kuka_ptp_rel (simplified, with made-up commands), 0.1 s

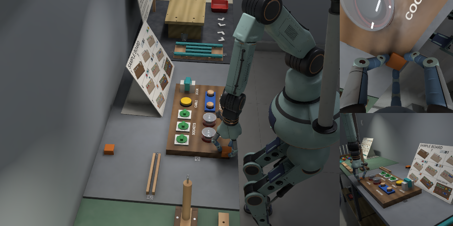R joints -39 30 132 -26 13 -116, 247 227 794, 0 0 -100, -100 0 0, 39, tips 0 -26 146, 25 13 146, -25 13 146. Torso joints 258. Base. Camera 352 1432 1982, 8 -76 -64, -99 -11 0

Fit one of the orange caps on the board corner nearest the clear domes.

PTP_REL {A1 -0.02, A2 -0.19, A3 0.05, A4 0.24, A5 0.12, A6 -0.23}
GRIP(42.4)
SET_thumb({thumb_x 0.0, thumb_y -2.3, thumb_z 0.1})
SET_index({index_x 1.2, index_y 1.0, index_z 0.1})
SET_middle({middle_x -1.3, middle_y 1.1, middle_z 0.2})
